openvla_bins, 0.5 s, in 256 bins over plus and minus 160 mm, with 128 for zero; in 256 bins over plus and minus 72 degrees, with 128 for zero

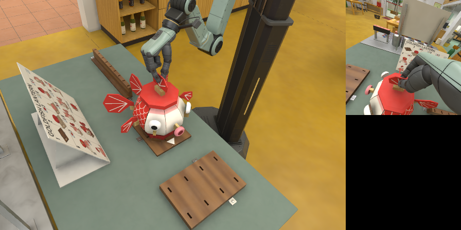R -45 -135 854, 8 86 50, -88 30 -38, 0, tips 20 48 148, 22 66 150, 9 54 75, -13 51 68. Base. Camera 1584, 6 -68 -73

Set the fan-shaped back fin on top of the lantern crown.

127 132 132 129 128 128 0 128 128 128 128 128 128 128 128 128 128 128 128 128 128 128
